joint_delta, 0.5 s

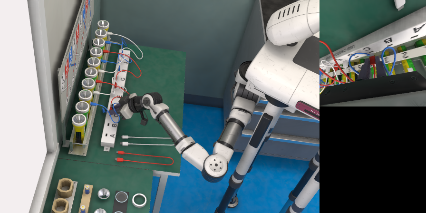R joints -104 73 89 125 130 60 -36, 702 284 847, 73 14 -67, -19 98 0, 17. Torso joints 561. Base. Camera 24 1297 2285, 28 -60 -75, -84 -53 12

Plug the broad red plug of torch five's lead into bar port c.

R501483518496531499488492
